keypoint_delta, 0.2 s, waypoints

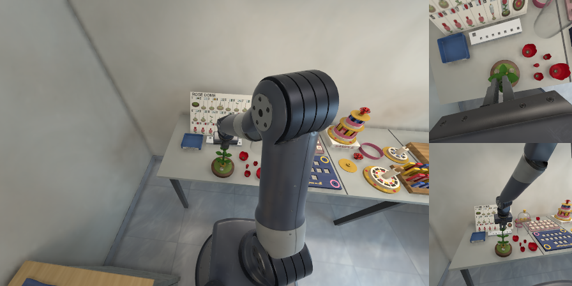R 52 601 482, 1 95 32, 100 0 -4, 11. Base. Head 6 50. Camera 824, 0 77 64, 100 0 0

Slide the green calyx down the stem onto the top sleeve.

R499506500505501501496501501
